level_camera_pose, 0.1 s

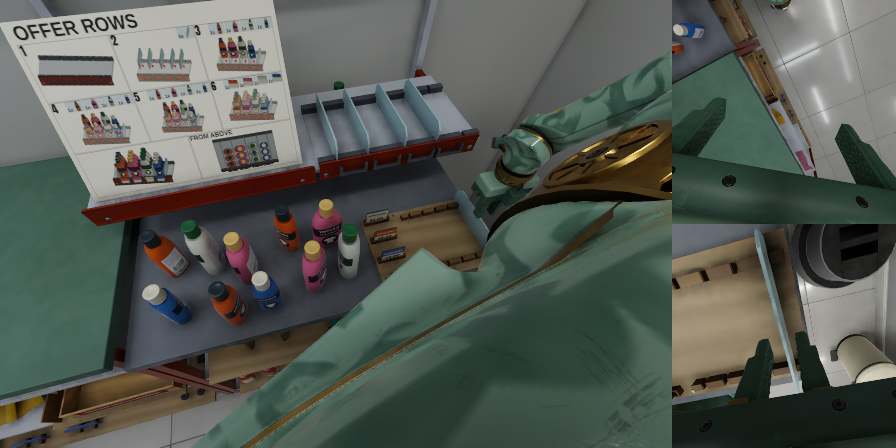R 349 567 412, 1 100 1, 97 -1 25, 24. L -474 105 -103, -1 100 0, -40 0 -92, 110. Base. Head -41 56. Camera 1455, 0 83 55, 100 0 0
R587642353501600501597499525024 L381526224499600500460500408110 B500500500 E500500

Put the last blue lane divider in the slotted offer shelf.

R587646353501600501597499526024
